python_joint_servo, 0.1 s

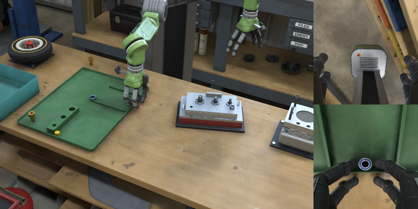R joints 46 -19 57 58 141 117 -27, 347 -475 20, 0 0 -100, -52 85 0, 27, tips 19 -22 147, 18 21 147, -18 22 147, -18 -21 147. L joints -26 -38 82 65 126 140 -118, 386 46 134, 0 0 -100, 0 -100 0, 126, tips 18 74 147, 18 -74 147, -18 -74 147, -18 74 147. Torso joints 784. Base. Camera 1491 -1130 984, -67 44 -60, 54 84 2
right.servo_j([0.805, -0.337, 0.992, 1.009, 2.461, 2.039, -0.469])
right.gripper.move(0.027)
right.move_thumb(0.019, -0.022, 0.147)
right.move_index(0.018, 0.021, 0.147)
right.move_middle(-0.018, 0.022, 0.147)
right.move_ring(-0.018, -0.021, 0.147)
left.servo_j([-0.458, -0.657, 1.423, 1.139, 2.195, 2.450, -2.059])
left.gripper.move(0.126)
left.move_thumb(0.018, 0.074, 0.147)
left.move_index(0.018, -0.074, 0.147)
left.move_middle(-0.018, -0.074, 0.147)
left.move_ring(-0.018, 0.074, 0.147)
torso.move(0.784)
base.move(0.000, 0.000, 0.000)

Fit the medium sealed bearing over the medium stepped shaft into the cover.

right.gripper.move(0.023)
right.move_thumb(0.019, -0.019, 0.147)
right.move_index(0.018, 0.018, 0.147)
right.move_middle(-0.018, 0.019, 0.147)
right.move_ring(-0.018, -0.018, 0.147)
